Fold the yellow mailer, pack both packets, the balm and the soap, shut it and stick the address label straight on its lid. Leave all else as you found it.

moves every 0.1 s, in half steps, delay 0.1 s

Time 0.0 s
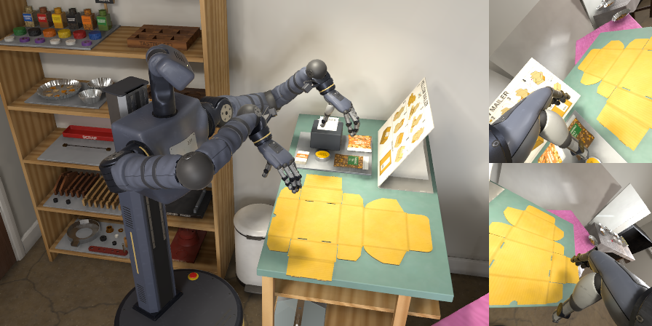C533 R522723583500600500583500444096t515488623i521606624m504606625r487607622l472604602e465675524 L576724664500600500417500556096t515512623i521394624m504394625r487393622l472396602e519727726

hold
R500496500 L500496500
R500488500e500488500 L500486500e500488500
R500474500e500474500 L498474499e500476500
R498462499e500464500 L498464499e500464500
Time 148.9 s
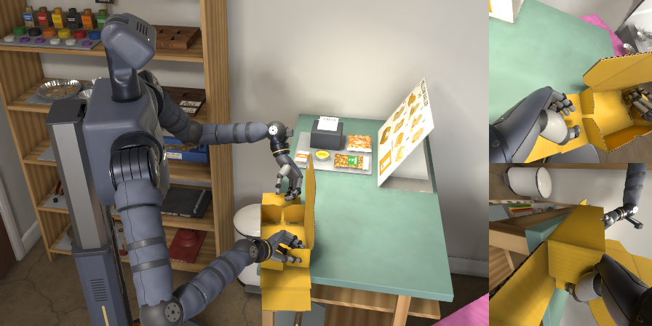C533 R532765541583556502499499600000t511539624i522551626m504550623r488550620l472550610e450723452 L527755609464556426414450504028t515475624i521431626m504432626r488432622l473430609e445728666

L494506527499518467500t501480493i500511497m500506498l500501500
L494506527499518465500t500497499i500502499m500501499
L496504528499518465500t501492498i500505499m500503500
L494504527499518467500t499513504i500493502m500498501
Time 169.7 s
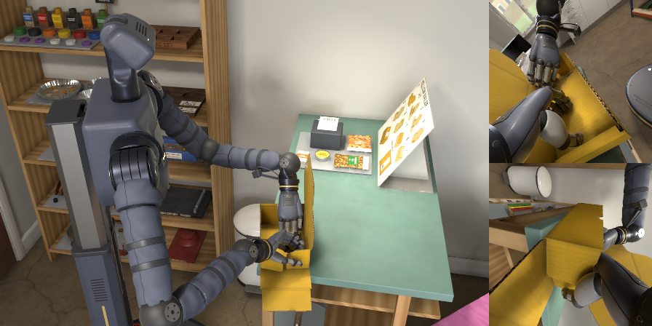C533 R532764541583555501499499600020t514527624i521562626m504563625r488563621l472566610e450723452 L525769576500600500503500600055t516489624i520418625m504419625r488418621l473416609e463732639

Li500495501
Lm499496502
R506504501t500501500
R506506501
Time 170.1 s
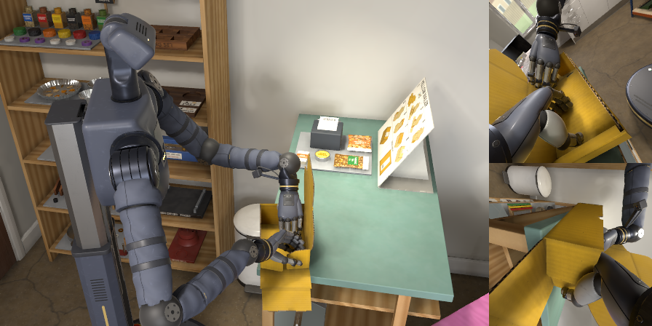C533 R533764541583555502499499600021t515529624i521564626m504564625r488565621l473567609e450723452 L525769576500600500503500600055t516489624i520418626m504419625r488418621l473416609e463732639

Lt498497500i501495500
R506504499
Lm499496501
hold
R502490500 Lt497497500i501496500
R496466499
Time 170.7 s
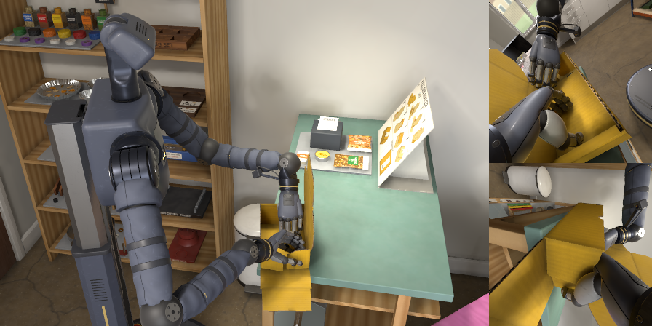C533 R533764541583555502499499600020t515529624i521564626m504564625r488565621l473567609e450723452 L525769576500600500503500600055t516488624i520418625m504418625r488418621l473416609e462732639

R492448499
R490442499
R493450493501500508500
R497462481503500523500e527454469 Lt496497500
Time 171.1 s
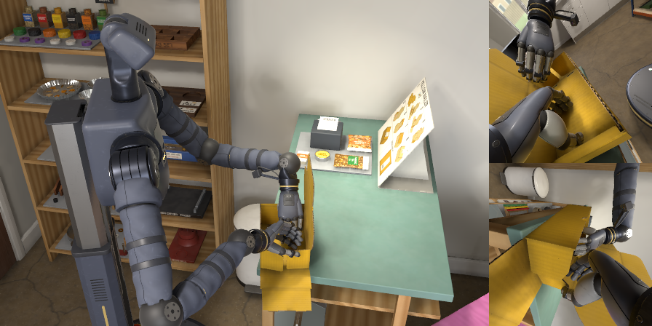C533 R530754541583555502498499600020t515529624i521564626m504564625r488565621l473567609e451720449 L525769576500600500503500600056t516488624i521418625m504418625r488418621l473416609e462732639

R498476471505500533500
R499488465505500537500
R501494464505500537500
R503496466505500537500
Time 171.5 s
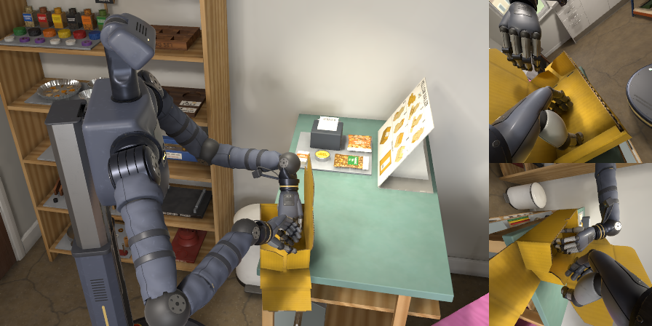C533 R528748537573569503499496600020t515529624i521564626m504564625r488565621l473567609e457708442 L525769576500600500503500600056t516488624i521418625m504418625r488418621l473416609e462732639

R503498466505500539500 Lt495497500
R503498466507500539500 Li501497501
R503498464507500537500
R503498464507500537500
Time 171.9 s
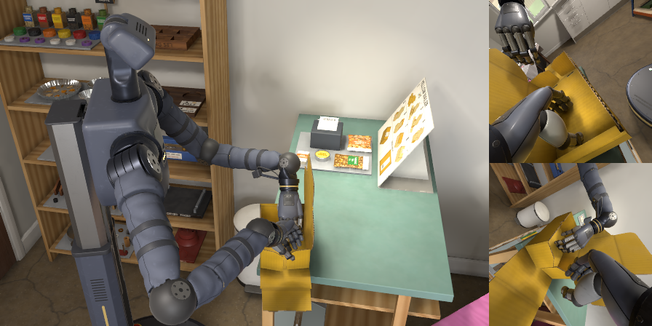C533 R526747528548587507501492600020t515529624i521564626m504564625r488565621l473567609e461695437 L525769576500600500503500600056t516488624i521418625m504418625r488418621l473416609e462732639

R501498464507500539500
R500500460509500538500 Lt495497500
R499504453513502536500 Li501497500
R494512445518504533500
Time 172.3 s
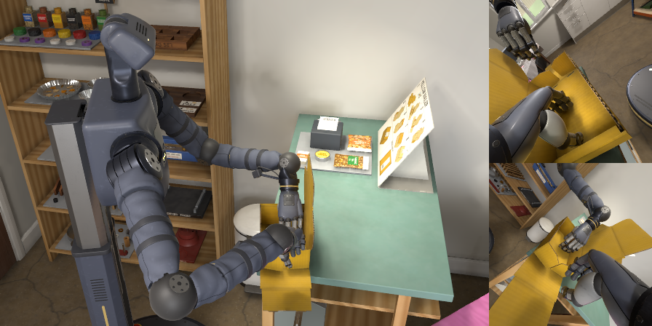C533 R525747520523597512503487599020t515529624i521564626m504564625r488565621l473567609e462691435 L525769576500600500503500600055t515488625i521418626m504418625r488418621l473416609e462732639

R491518438525506524500
R487524434531510512500
R485530433534512505500 Lt495497499m499497501
R483532435535514499500
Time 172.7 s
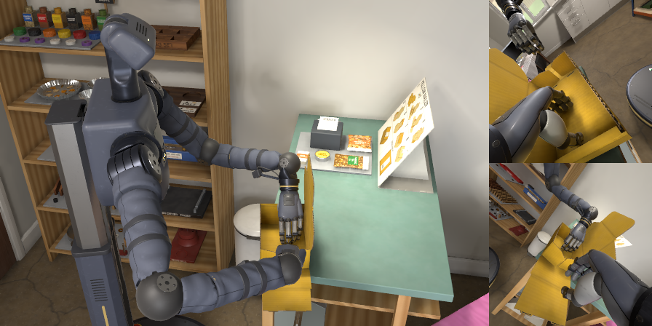C533 R521749508507596528511471595020t515529624i521564626m504564625r488565621l473567609e455687432 L525769576500600500502500600055t515488625i521418626m504418625r488418621l473416609e463732639

R485534437533514495500e457500490
R485534437533514493500e454524498
R482536439533514495500e447550507 Lm499498502
R482538441533516495500e445564515 Lt496497500i501497500
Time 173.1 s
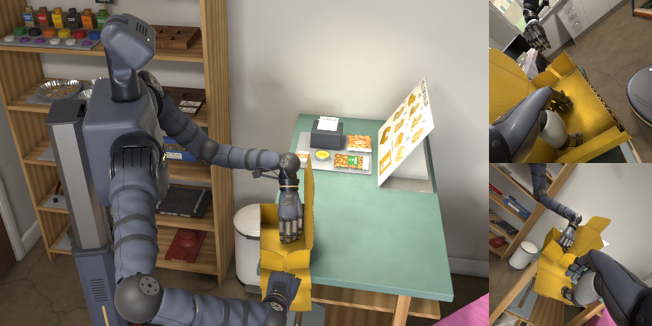C533 R517755495515585550519448583020t515529624i521564626m504564625r488565621l473567609e446687429 L525769576500600499503501600055t514488624i521418625m504418625r488418621l473416609e462732639

R481548451531518492500e442580526
R478560469527524492500e436592539 Lt497497500
R475572488521528493500e430600555
R475580505517530494500e428600569
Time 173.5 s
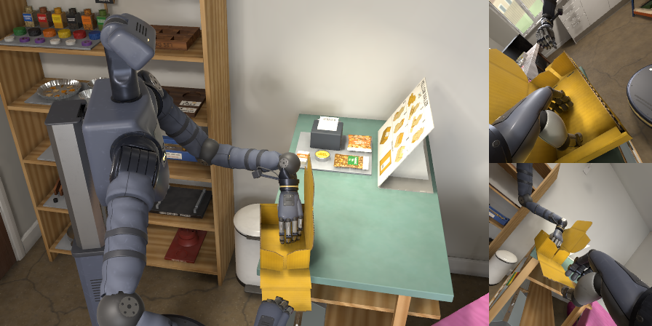C533 R513763485526572564524431568020t515529624i521564626m504564625r488565621l473567609e433703435 L525769576501600499503501600055t514489624i521418625m504418625r488418621l473416609e462732639

R477584517515532494500e434596580
R481582524513532494500e441590591 Lt498496500m499497501
R491562533509526495500e456572585 Li500497500
R506532543504514499500e475546561
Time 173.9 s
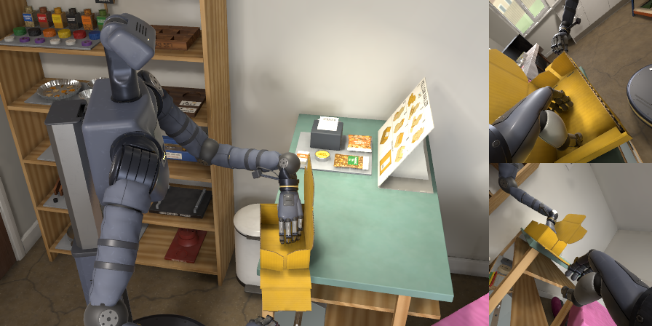C533 R507779486545561565534421551020t515529624i521564626m504564625r488565621l473567609e419724452 L525769576501600499503501600055t514489624i522418625m504419625r488418621l473416609e462732639

R519508551e488530543 Lm500496501
R521500551e493524537 Lt499496501m500497502
R517498539e494518527 Li500498501
Li500499500
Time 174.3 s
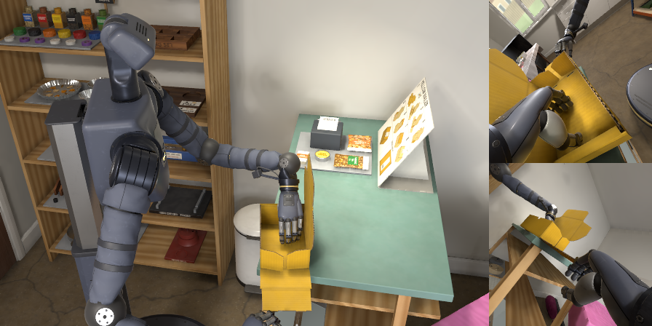C533 R509784497552559562537419545020t515529624i521564625m504564625r488565621l473567609e415732463 L525769576501600500503500600055t514488624i522417625m504418625r488418621l473416609e463732639

R506502515 L497530504m500495502
R506504513i500503500m501501500 Lt501498500i500499500m500496501
Ri500504500m501502500 Lt502495499i500502500m500499500
R508488515496496501500e496498497 L497530506t502490499i499505500m500501500
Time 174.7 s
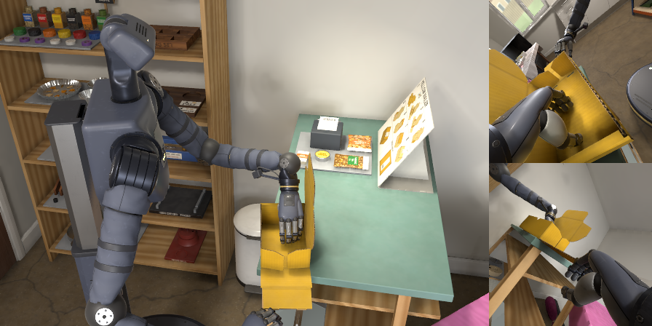C533 R509784498552558563537418544018t515529624i521562625m504563625r488565621l473567609e415733465 L525769576501600500503499600055t513490625i521419625m504420625r488418621l473416609e463732639

R510464518491490505500i500505501e491490491 Lt502486499i499507500m500502500
R512446512489486507500i500502500e496478473 Lt502489499i499505500m500501500
R513440506491484505500i500499500e508470457 L497530506t502492500i500504500m501500500
R515440506493482505500 Lt502495500i500503500m500499500
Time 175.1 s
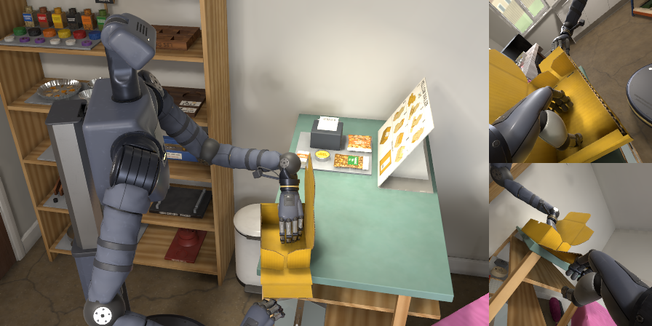C533 R511777500547561564536421550021t515529624i521566625m505565625r488565621l473567609e414731462 L525769576501600500503500600054t513489624i521418625m504421625r488418621l473416609e463731639

R516442512495480505500 Lt502496500
R519444521495482503500m499501501 L497530504t502497500i500502500m500498500
R520446529494482501500 Lt502497500
R519450535493482503500e539478467 Li500501501m500498501
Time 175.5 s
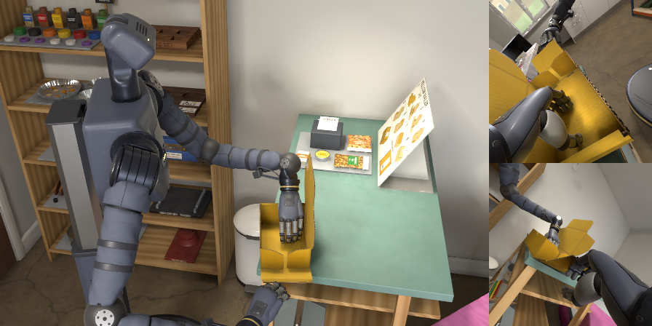C533 R513764503536565566531424558021t515529624i521565625m504565625r488565621l473567609e419725453 L525770576500600500503500600055t513490624i521419625m504421624r488418621l473416609e463731639

R521456539495480503500e545478470 Lt502498501i500500501
R520460543495480503500 Lm500498501
R519464549493482503500
R517470553494482501500 Lt501498500
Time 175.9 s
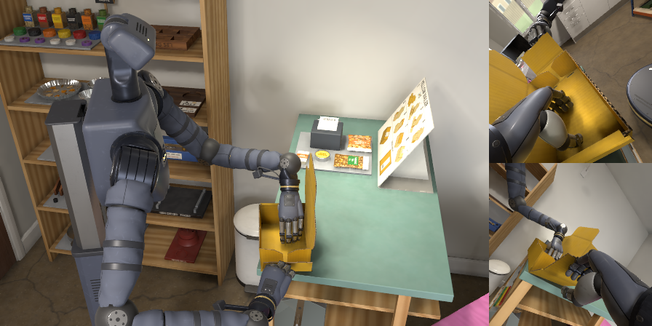C533 R516754511525569568523427565021t515529624i521565625m504565626r488565621l473567609e428721447 L525769576500600500503500600055t514490624i521419625m504421625r488418621l473416609e463732639

R516476557494480501500m500500499
R516482559492480503500
R516488561488482502500
R515494563483482504500e566492505
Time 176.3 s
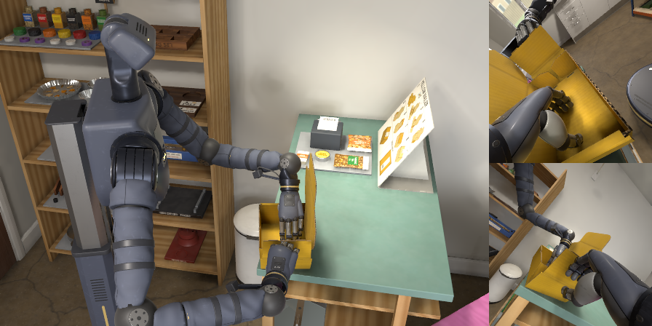C533 R518748523514573567514431571020t515529624i521565625m504564625r488565621l473567609e439720447 L525769576500600500503500600055t514490624i521419625m504421625r488418621l473416609e463732639

R515498563479482503500m501501501
R516504559473486502500
R513508548469488504500
R513510536465492503500
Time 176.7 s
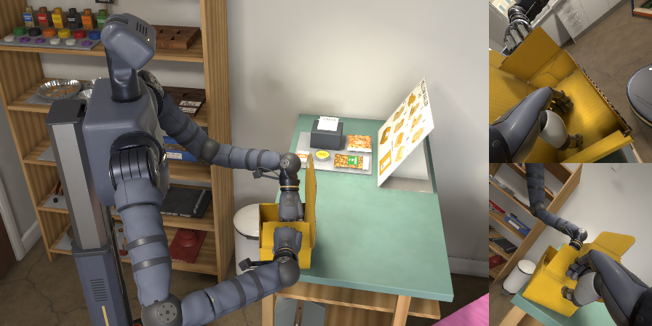C533 R521748536505583556506444583020t515529624i521563625m504564625r488565621l473567609e454718449 L525769576500600500503500600055t514490624i521419625m504421625r488418621l473416609e463731639

R512516528464494501500
R511514522472496500500i500504502m499502501 L497530508
R509510511486498500500i500505502m499503501
L497530506
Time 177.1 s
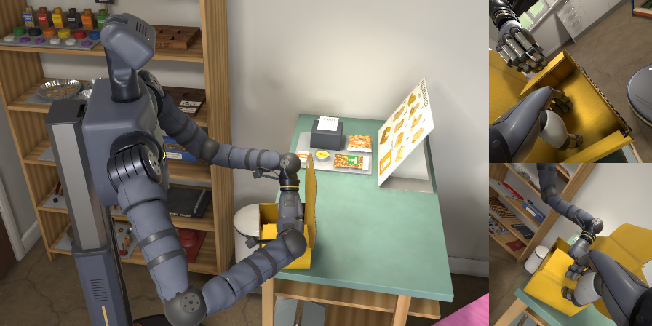C533 R522750541501594535501465594019t515529624i521562625m505563625r488565621l473567609e465715451 L525769576501600500503500600055t514490624i521419625m504420625r488418621l473416609e463731639

hold
Ri500504501
Rm500499500
R506512501495502495500
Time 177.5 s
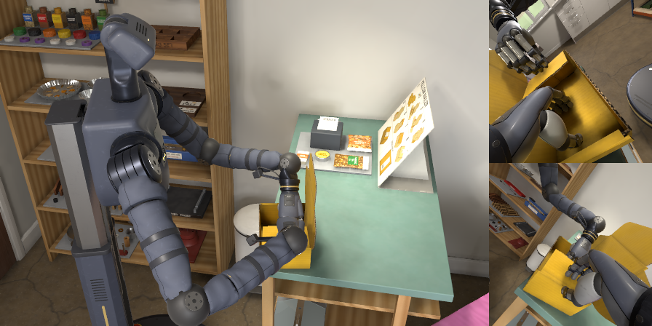C533 R522750541501594533501467594021t515529624i521564626m504566626r488565621l473567609e466715451 L525769576500600500503500600055t514490624i521419625m504420625r488418621l473416609e463731639

R508524501482502485500i501503500
R510530499473502478500
R514532500473504474500i500499499
R514532498478504471500i500498500m500499500
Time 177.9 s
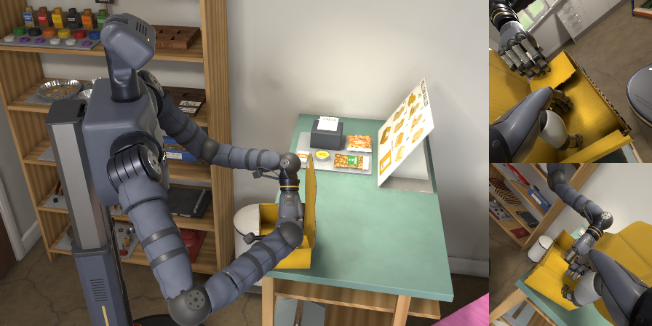C533 R523753541511597522499478598022t515529624i522567626m504565625r488565621l473567609e467714451 L525769576501600500503500600055t514490624i521419625m504420625r488418621l473416609e463731639

R516532498484504467500i499497500m500498500
R517532496489504464500
R516530498491502462500i499495499m500498499
R516528498493502463500i500495499
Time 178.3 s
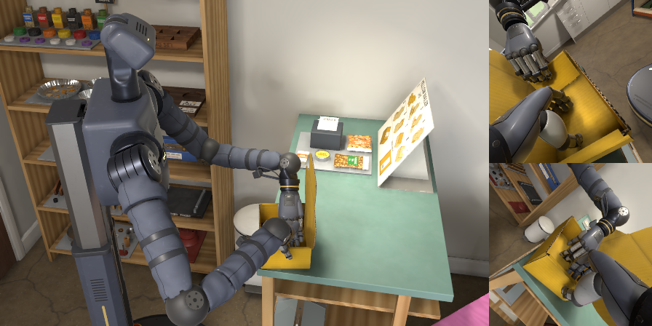C533 R527758541534593510499490599022t515529624i521567626m504565625r488565621l473567609e465715451 L525769576501600500503500600055t513490624i521419625m504420625r488418621l473416609e463731639

R517528496493504463500i500495499m500498500
R517530496491506462500i500495499
R518528499491506462500
R515524496494504471500i500495498
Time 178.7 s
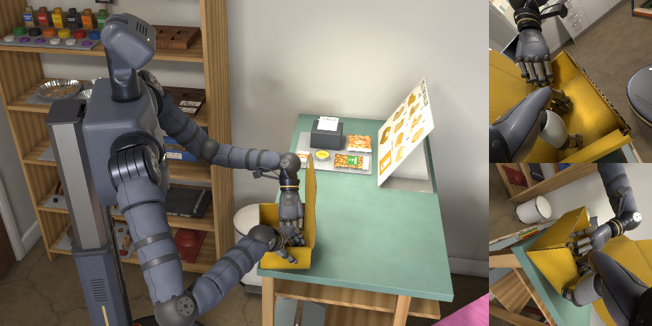C533 R530762541556582505499495600021t515529624i521566626m504564625r488565621l473567609e458720452 L525769576500600500503500600055t514490624i521419625m504420625r488418621l473416609e463731639

Ri500494498 L497530504
R507512493
R509512493498502500500m500500499
Ri500494499
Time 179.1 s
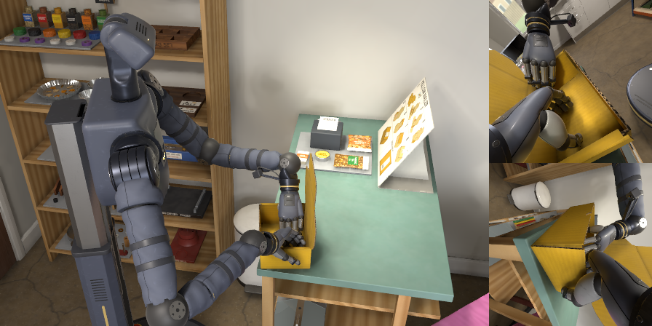C533 R532764542570572502500498600021t515529624i521566625m504564625r488565621l473567609e453723454 L525769576501600500503500600055t513490624i521419625m504420625r488418621l473416609e463731639

hold
R509512493496502497500i500493499
R511518493495504491500
R513522494497504490500t500501500m500500501
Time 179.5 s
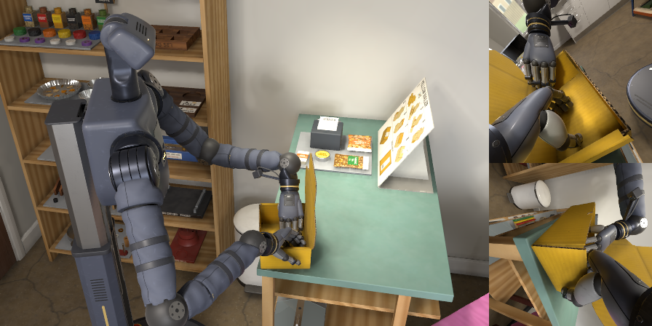C533 R532764542571570501501498600021t515529624i521566625m504564625r488565621l473567609e452724454 L525769576501600500503500600055t513490624i521419625m504420625r488418621l473416609e463731639

R511524493
R509522491i500492499
R507522491i500492498
R505524491t500503500i500491498m501500500
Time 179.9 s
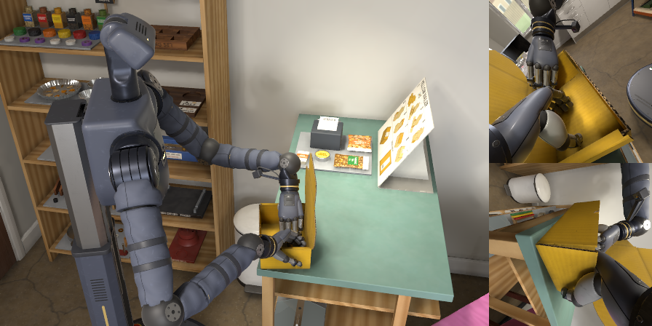C533 R533766542575566500502498600022t515528625i521566626m504564626r488565621l473567609e450727456 L525769576501600500503500600055t513490624i521419625m504420625r488418621l473416609e463731639

hold
hold
R508514489t501502499i500496499m499494499r500496500l500496500
R506506487i500498500m499494500
R506502487t501509498i500494499m500498499r500494500l500494500
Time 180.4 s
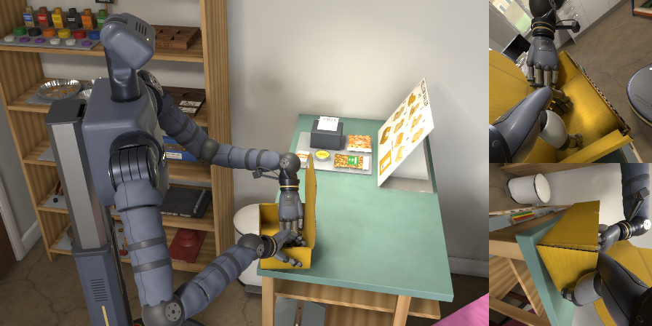C533 R533766542574567500502498600022t514528625i521566626m505564626r488564621l473567609e450727456 L525769576501600500503500600055t513490624i521419625m504420625r488418621l473416609e463731639

R508500487t502524493i500485496m501494497
R508500487t504535485i499476491m501489494
R508502487t504537482i499473489m500486493r500494498
R506502489i498472489m500485493r500493497l500499500
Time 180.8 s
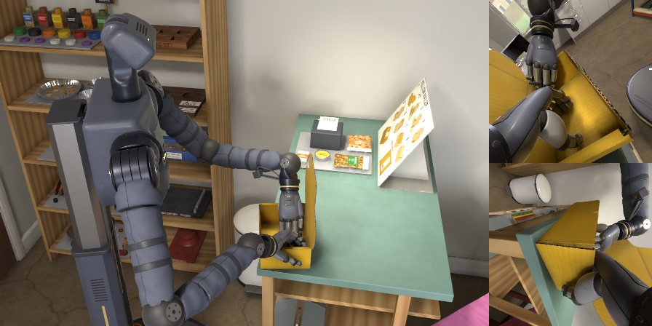C533 R533765541574567499502499600018t516533624i521568626m505565626r488561622l473561609e450726455 L525769576501600500503500600055t514490624i521419625m504420625r488418621l473416609e463732639

R505502491t503533483i498475490r501493497
Ri499479491m501489495
Rt502533483i502481492l500498500
hold
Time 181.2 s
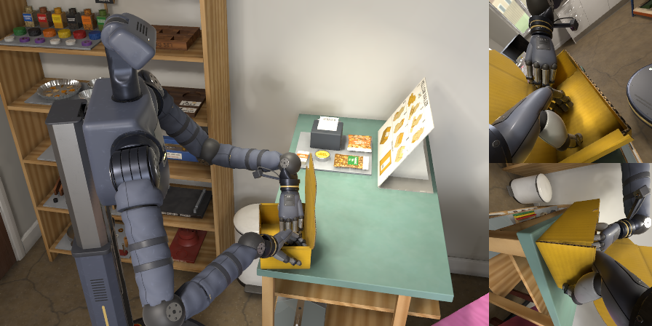C533 R533765541573568498503500600008t516536623i519559624m504559624r488558621l473560609e451726455 L525769576500600500503500600055t514490624i521419625m504420625r488418621l473416609e463731639

hold
hold
hold
R505508497t500517493i500491497m500495498r500497499
R504512499t500499500i500501500m500499500r500499500
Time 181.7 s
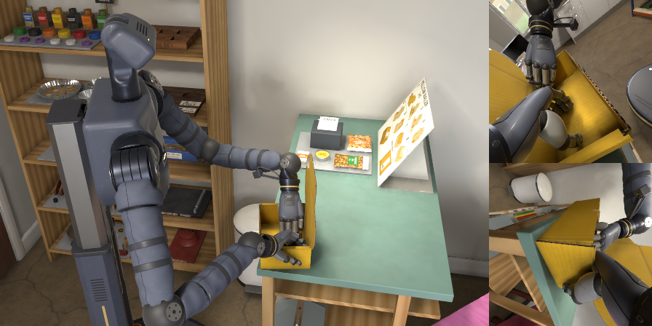C533 R533765540573568498503500600007t517537623i520559624m505559624r488558621l473558609e451726455 L525769576500600500503500600055t514490624i521419625m504420625r488418621l473416609e463731639

R504516499t500499500i500502500m500502500r500502500l500502500
R504520501t500498500i500503500m500503500r500503500l500503500
R504524501i500503500m500504500r500504500l500504500 L497530506
R506526499i500501500m500501500l500502500
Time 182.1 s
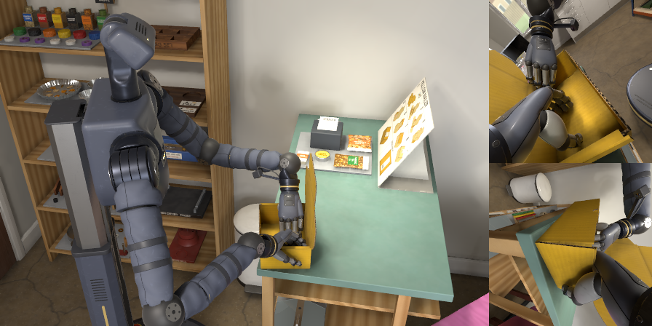C533 R533765541574568498503499600012t516533624i520560624m505560624r488559620l473560609e451726456 L525769576501600500503500600055t513490624i521419625m504420625r488418621l473416609e463731639

R506526499i500499500r500501500
Rt501502499i500498500
Rt501503499
hold
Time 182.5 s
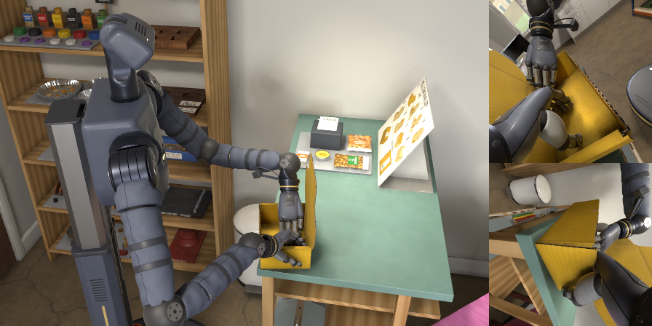C533 R533766542573569499502499600015t516531624i520561624m505561624r488562621l473562609e451726456 L525769576501600500503500600055t513490624i521419625m504420625r488418621l473416609e463731639

Rt500499500i501500501m499499501r499498501l499497500
R505516495i501499501m499498501r499497501l499496500
R505510495t500499501m499497501r500497501
R507504493t500499501i500496501m500496501r500495500l500496500
R505502491i500496500m500496500r500495500l500496500 L497530504
